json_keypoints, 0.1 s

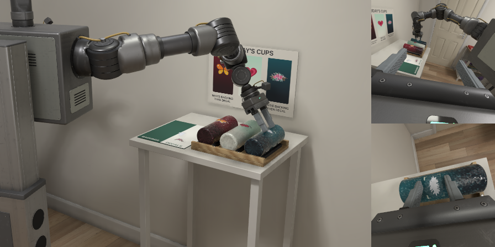R 467 -704 94, -18 -55 -82, -95 30 0, 48. L 482 95 343, -20 -98 -7, -98 20 2, 110. Base. Camera -1192 -873 640, 91 27 -31, 28 -96 1
{"right": {"points": [488.5, -638.6, 192.3, 499.9, -714.6, 94.1, 434.8, -693.8, 94.2]}, "left": {"points": [505.7, 211.9, 351.0, 418.0, 107.5, 344.1, 545.4, 81.7, 341.1]}, "base": [0.0, 0.0, 0.000]}

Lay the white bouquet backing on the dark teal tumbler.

{"right": {"points": [487.9, -638.5, 194.2, 499.3, -714.5, 95.9, 434.3, -693.5, 95.9]}, "left": {"points": [505.7, 211.9, 350.9, 418.0, 107.5, 344.0, 545.4, 81.7, 341.1]}, "base": [0.1, 0.0, 0.000]}
